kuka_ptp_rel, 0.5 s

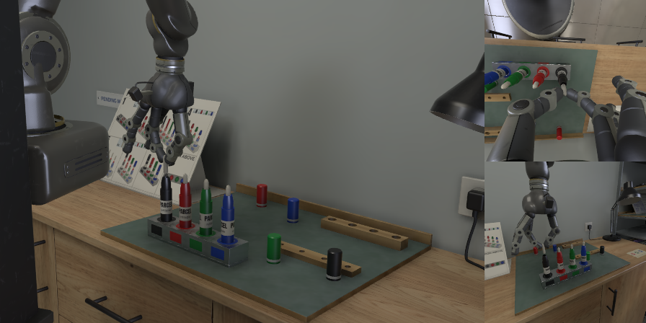R joints 17 19 11 127 -7 38 -84, 484 -33 201, 4 8 -100, 42 90 9, 3, tips 0 -15 175, 30 94 176, 0 11 178, -30 94 176. Torso joints 862. Base. Camera -653 -564 480, 93 29 -23, 31 -95 2

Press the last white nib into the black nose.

PTP_REL {A1 0.95, A2 2.13, A3 0.50, A4 0.75, A5 1.89, A6 -3.79, A7 -0.44}
GRIP(0.0)
